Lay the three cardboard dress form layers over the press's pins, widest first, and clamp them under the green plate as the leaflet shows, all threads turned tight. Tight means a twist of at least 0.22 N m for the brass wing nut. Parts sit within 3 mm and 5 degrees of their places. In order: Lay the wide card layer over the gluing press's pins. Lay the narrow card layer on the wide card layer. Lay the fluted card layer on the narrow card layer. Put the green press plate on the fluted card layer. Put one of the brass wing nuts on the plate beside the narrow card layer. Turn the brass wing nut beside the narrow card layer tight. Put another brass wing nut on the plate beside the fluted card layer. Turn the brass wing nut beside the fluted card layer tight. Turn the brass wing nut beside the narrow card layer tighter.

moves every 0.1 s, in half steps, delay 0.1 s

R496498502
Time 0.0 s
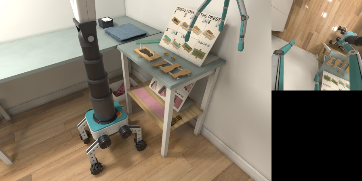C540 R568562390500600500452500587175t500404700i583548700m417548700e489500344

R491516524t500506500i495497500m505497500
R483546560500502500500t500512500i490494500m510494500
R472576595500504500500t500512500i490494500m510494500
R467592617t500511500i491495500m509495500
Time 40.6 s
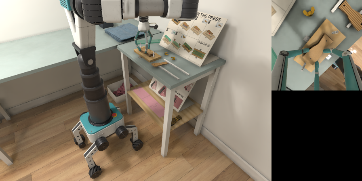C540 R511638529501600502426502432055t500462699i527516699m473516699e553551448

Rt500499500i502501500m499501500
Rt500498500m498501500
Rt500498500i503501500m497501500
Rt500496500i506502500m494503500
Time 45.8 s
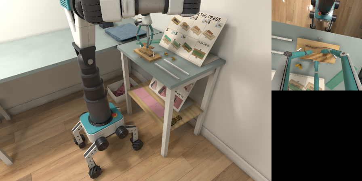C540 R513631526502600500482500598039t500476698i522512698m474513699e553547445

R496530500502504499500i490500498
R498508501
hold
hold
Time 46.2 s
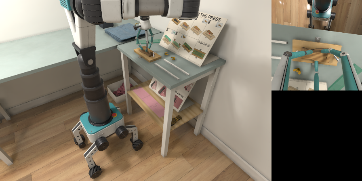C540 R513635526502600501483500599039t500476698i522512698m474513699e553549446

hold
Rt500501499
hold
R496500502501500502500t500501500m513497497
R496500502502500504500
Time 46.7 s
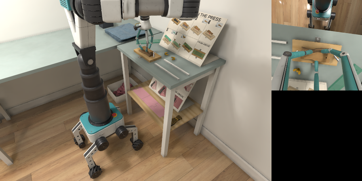C540 R513635526502600501483499599039t500476698i522512698m474513699e553550445

R498504501
R498506501
R498510501499500503500
R499508503497500503500i489500498
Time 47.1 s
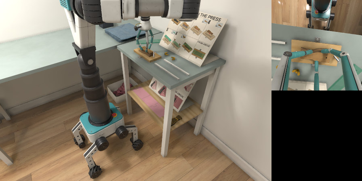C540 R513637526499600501483499599039t500476698i523512698m475514699e553551445

R499506503
hold
Rm513497497
hold
hold
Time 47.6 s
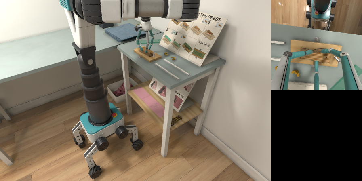C540 R513637526499600500484499599039t500476698i523512699m475513699e553551445

R498498501
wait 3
Ri491500498m511498498
Rt500501500i497500500m504499500
Rt500499500i501500500m499500500
Rt500498500i501501500
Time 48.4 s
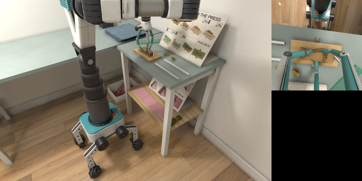C540 R513637526498600500483499599041t500475699i524512699m474514699e553551445

Rt500497500i501501500m498501500
Rt500497500i502502500
Rt500494500i504503500m496503500
Ri504504500m495504500
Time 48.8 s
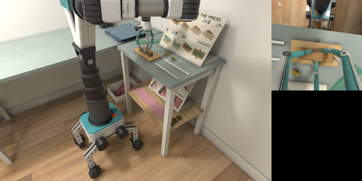C540 R513637527498600500483499599047t500471699i526514699m472515699e553551445

Rt500495500m497503500
Rt500498501m501500501
R496496500
R496478500i500500501
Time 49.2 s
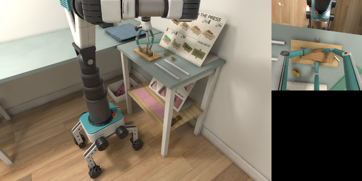C540 R513637526498600500483500599054t500467699i529516699m470517700e553551445

R497456503t500497500i502502501m498501500
R502440530500502500500t500491500i507504501m493504500
R507440565500504500500t500486500i512507500m488507500
R511454609499506498500t500488500m490506500
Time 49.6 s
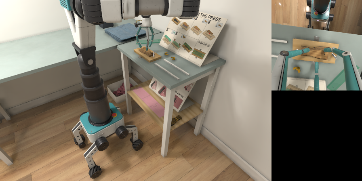C540 R514628533498600501485499599075t500455700i538522700m462522700e553547448

R515474642499508498500
R516488661499510498500t500498500e463494634
R518494669499510498500e453498637
R519498671501508497500e442502637
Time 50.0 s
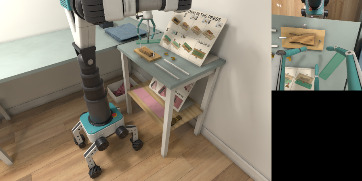C540 R517626559499600499490501600083t500452699i541524700m459524700e547545470

R517504667501508497500e432510637
R515528644503508497500e433522615
R512552611503508497500
R508550567
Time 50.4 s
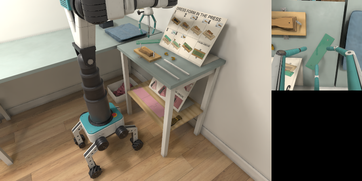C540 R519630581499600499494501600083t500452699i541524700m459524700e536548491

hold
hold
R498502501
hold
